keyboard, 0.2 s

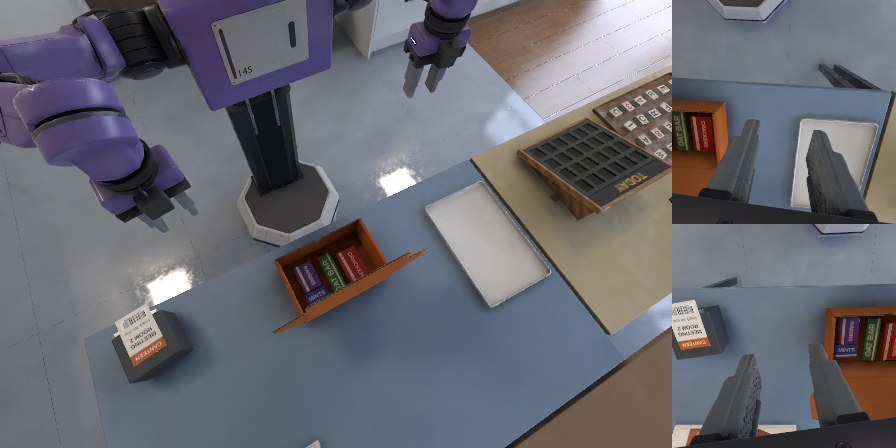R -240 456 199, -2 100 -1, 80 2 60, 40. L 187 460 490, -1 100 -1, 94 1 35, 40. Base. Camera 835, 3 93 38, 100 -4 0

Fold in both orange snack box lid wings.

R> d21 f18 s25 q14 l2 L> d4 f17 s43 k1 e14 j1
